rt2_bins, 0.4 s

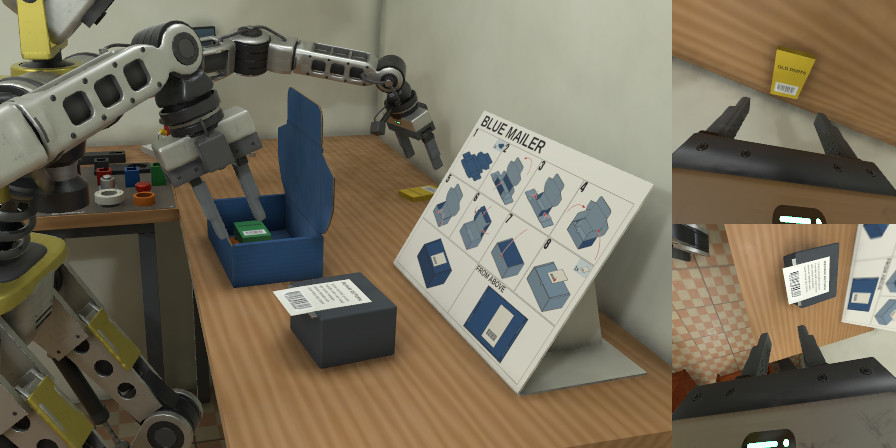R 373 -255 212, 34 9 -94, 82 46 34, 38. L 619 508 90, 37 26 -89, -57 82 0, 90. Base. Camera 551 -1096 527, -7 93 -35, 100 8 2

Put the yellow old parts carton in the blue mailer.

0 128 128 128 128 128 128 166 126 129 77 128 128 128 52 128 128 128
